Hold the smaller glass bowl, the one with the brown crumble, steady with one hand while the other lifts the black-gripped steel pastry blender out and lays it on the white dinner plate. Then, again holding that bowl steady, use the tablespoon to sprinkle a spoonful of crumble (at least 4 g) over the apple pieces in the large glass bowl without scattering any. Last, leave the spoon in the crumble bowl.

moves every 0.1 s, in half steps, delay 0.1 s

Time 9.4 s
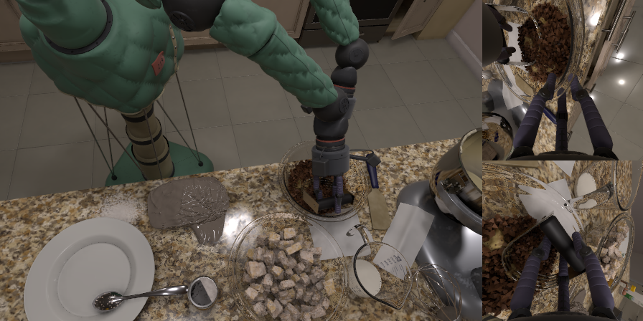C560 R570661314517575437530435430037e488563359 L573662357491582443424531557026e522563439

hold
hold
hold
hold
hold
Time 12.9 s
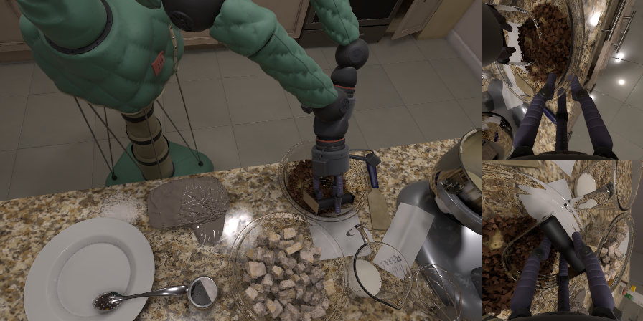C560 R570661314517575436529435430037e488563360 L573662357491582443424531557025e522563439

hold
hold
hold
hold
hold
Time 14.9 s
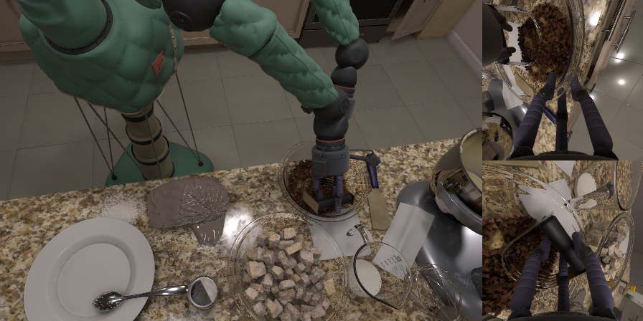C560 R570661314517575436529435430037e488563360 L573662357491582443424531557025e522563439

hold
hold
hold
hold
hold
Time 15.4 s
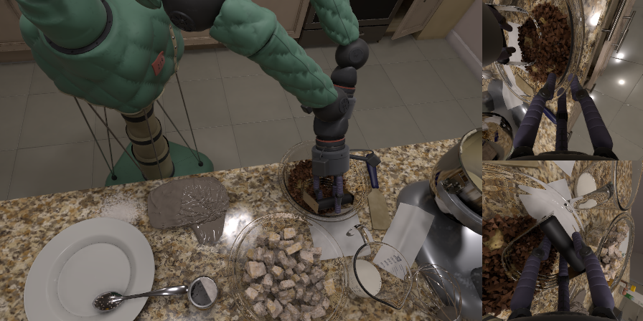C560 R570661314517575436529435430037e488563360 L573662357491582443424531557025e522563439

hold
hold
hold
hold
hold
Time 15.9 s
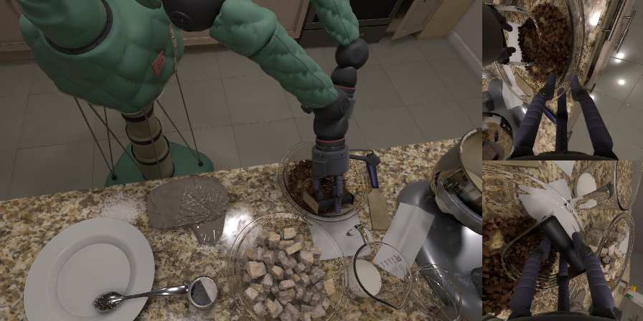C560 R570661314517575436529435430037e488563360 L573662357491582443424531557025e522563439

hold
hold
hold
hold
hold
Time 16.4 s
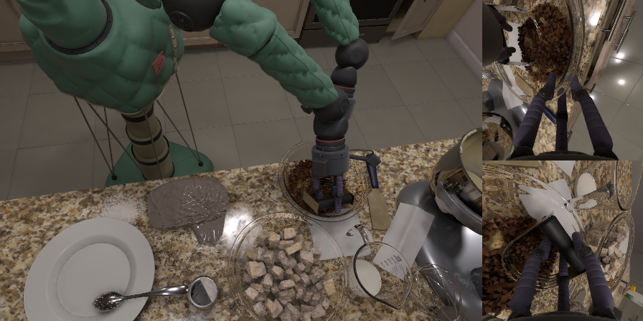C560 R570661314517575436529435430037e488563360 L573662357491582443424531557025e522563439

hold
hold
hold
hold
hold
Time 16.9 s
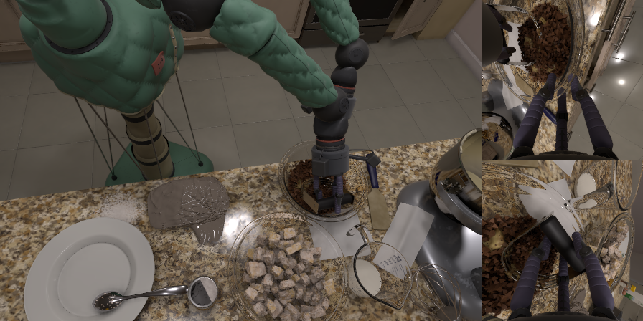C560 R570661314517575436529435430037e488563360 L573662357491582443424531557025e522563439

hold
hold
hold
hold
hold
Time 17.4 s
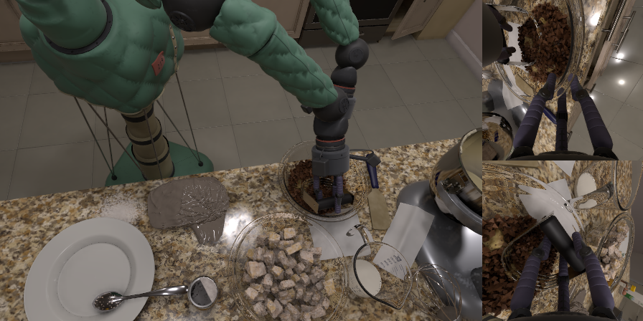C560 R570661314517575436529435430037e488563360 L573662357491582443424531557025e522563439

hold
R497484496503500499500
R497466492504502500500
R498448486507506499500
R496438482510512498500
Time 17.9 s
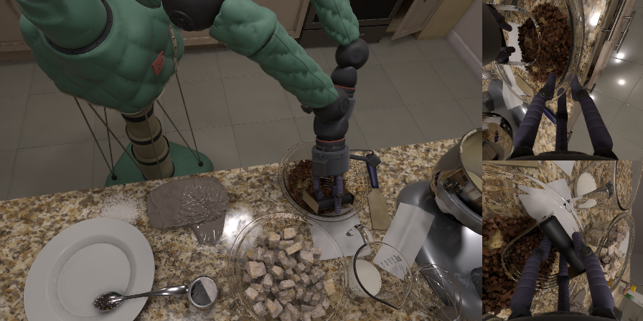C560 R570660314517576437529435430037e488562359 L573662357491582443424531557025e523563439

R489446483518520496500
R480460487525526495500
R473476491531532496500
R470484493534534495500
R468490497536536496500
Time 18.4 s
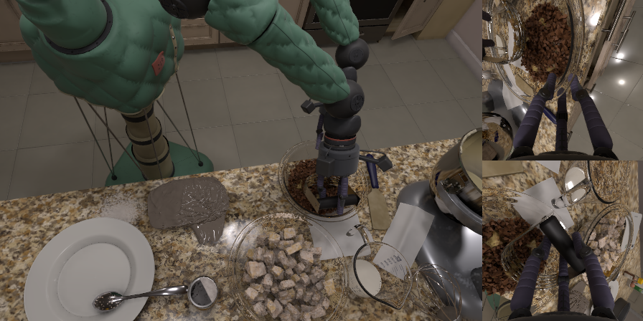C560 R568651311511583445519444419037e486555355 L573662357491582443424531557025e522563439

R466492501536536496500
R467492503536538496500
R468494506535538493500
R469494509535538493500
R468494510535536493500
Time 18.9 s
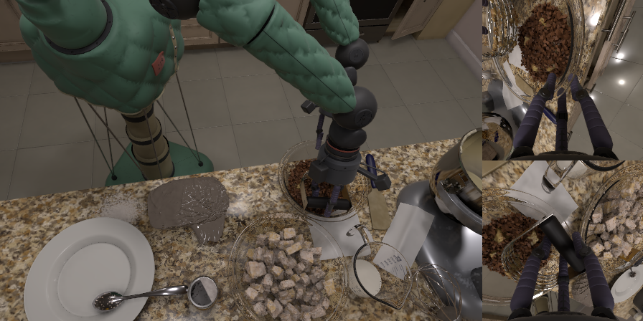C560 R562651310503593464496464407037e484551350 L573662357491582443424531557025e523563439

R467494512536536496500
R470492514534534495500
R473494513529528497500
R480494512522522496500
R486496509514514498500
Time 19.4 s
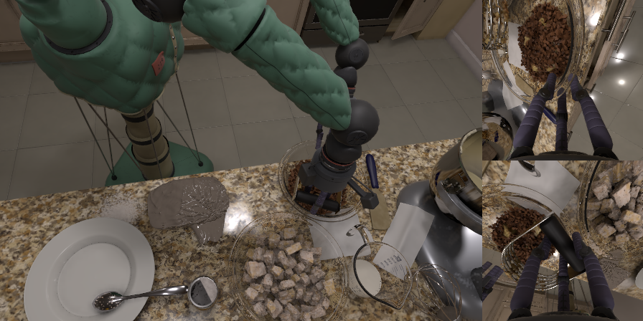C560 R556650312501599486472487405037e481549344 L573662357491582443424531557025e523563439

hold
hold
hold
hold
hold
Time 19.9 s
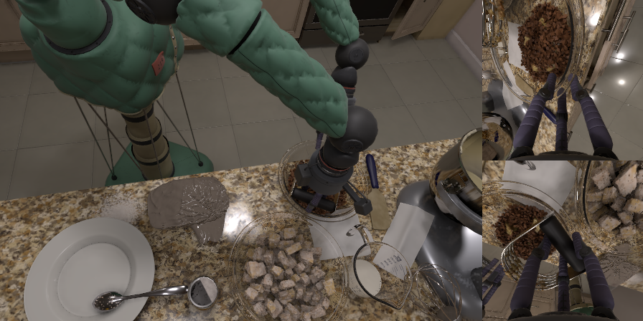C560 R555650313501600492466493406037e480549343 L573662357491582443424531557025e523563439

R498494504
R497494505
hold
hold
hold
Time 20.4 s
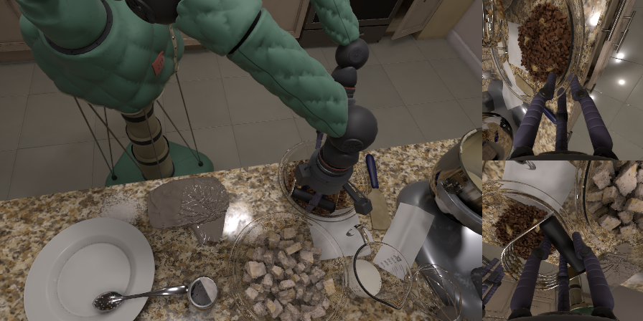C560 R555650313500600492466493406037e480549343 L573662357491582443424531557025e523563439

hold
hold
hold
hold
hold
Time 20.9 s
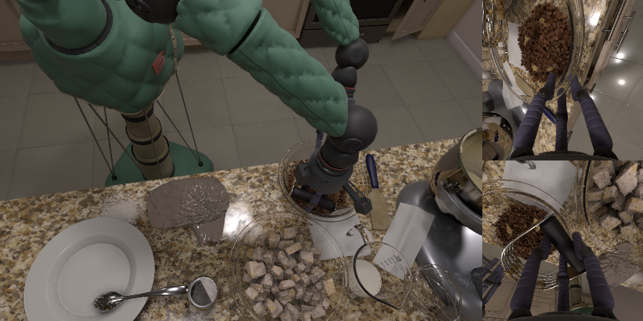C560 R555650313500600492466493406037e480548343 L573662357491582443424531557025e523563439

hold
hold
hold
hold
hold
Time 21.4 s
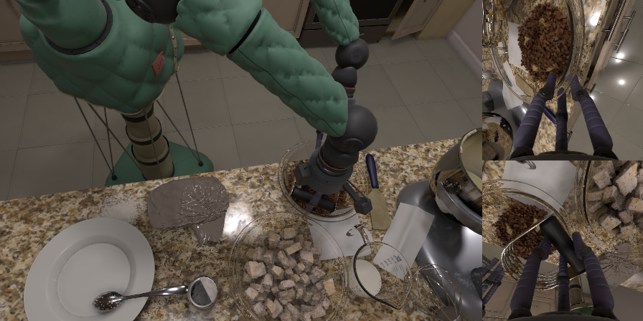C560 R555650313500600492466493406037e480548343 L573662357491582443424531557025e523563439

hold
hold
hold
hold
hold
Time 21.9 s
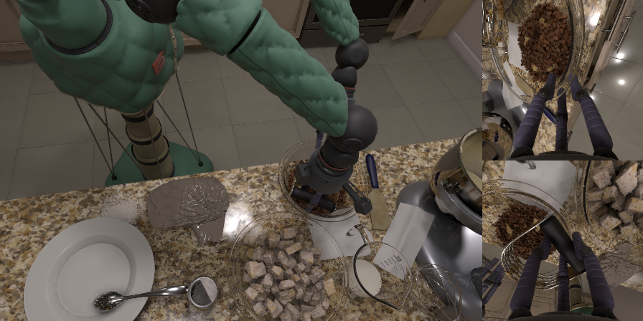C560 R555650313500600492466493406037e480548343 L573662357491582443424531557025e523563439

hold
hold
hold
hold
hold
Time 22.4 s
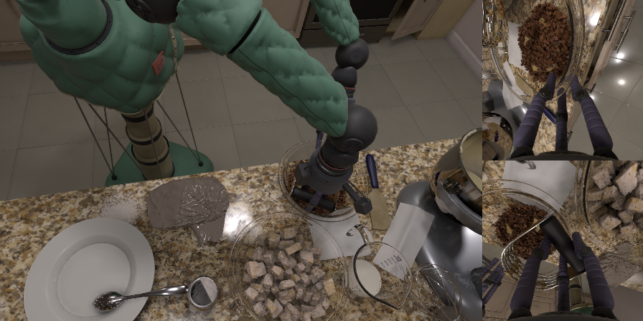C560 R555650313500600492466493406037e480548343 L573662357491582443424531557025e523563439

hold
hold
hold
hold
hold
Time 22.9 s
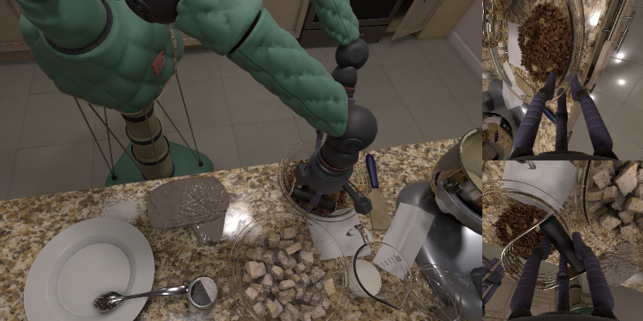C560 R555650313500600492466493406037e480548343 L573662357491582443424531557025e523563439

hold
hold
hold
hold
hold
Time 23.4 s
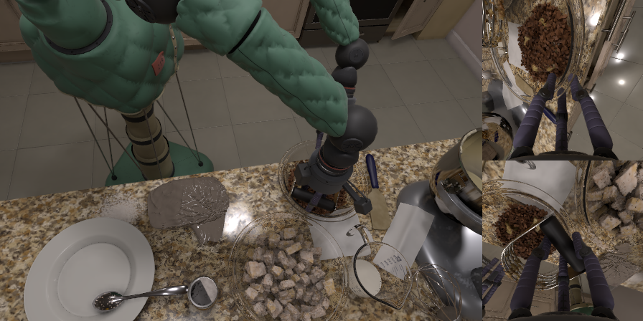C560 R555650313500600492466493406037e480548343 L573662357491582443424531557025e523563439

hold
hold
hold
hold
hold
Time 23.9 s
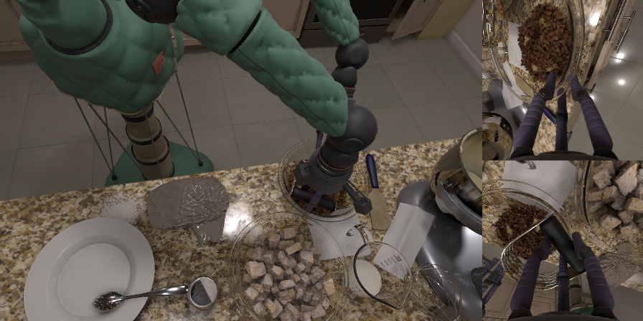C560 R555650313500600492466493406037e480548343 L573662357491582443424531557025e523563439

hold
hold
hold
hold
hold
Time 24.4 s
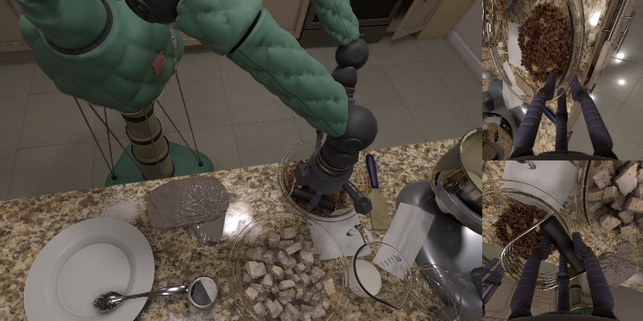C560 R555650313500600492466493406037e480548343 L573662357491582443424531557025e523563439

hold
hold
hold
hold
hold
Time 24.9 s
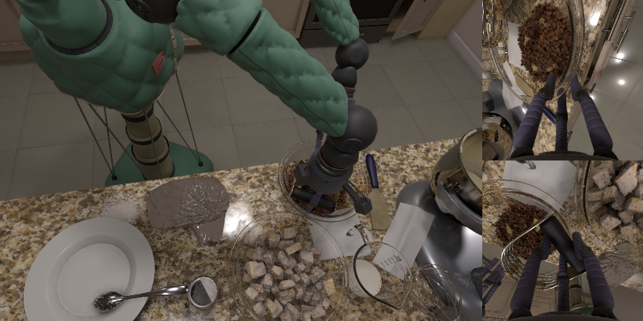C560 R555650313500600492466493406037e480548343 L573662357491582443424531557025e523563439

hold
hold
hold
hold
hold
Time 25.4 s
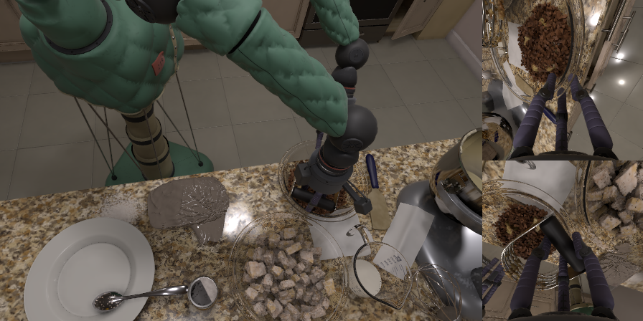C560 R555650313500600492466493406037e480548343 L573662357491582443424531557025e523563439

hold
hold
hold
hold
hold
